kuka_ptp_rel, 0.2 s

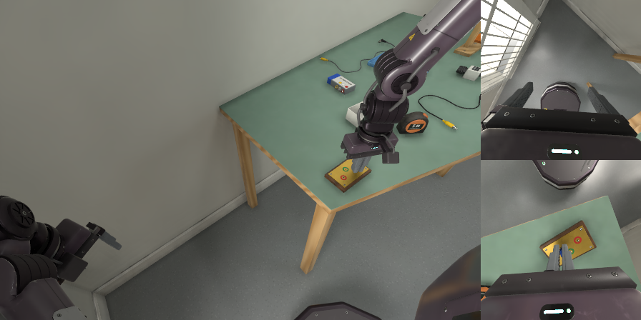R joints 5 121 -66 129 -24 -4 -16, 187 -459 43, 1 0 -100, 85 52 0, 4. L joints 43 -15 -5 66 -20 -111 33, 612 47 146, 0 0 -100, 0 -100 0, 110. Torso joints 747. Base. Camera 255 11 595, 35 -54 -77, -90 -42 -12

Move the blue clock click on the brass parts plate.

R: PTP_REL {A1 0.93, A2 0.11, A3 -1.92, A4 -0.08, A5 0.73, A6 -0.05, A7 6.64}
R: GRIP(0.0)
L: PTP_REL {A1 0.03, A2 0.01, A3 0.02, A4 -0.07, A5 0.00, A6 0.03, A7 -0.02}
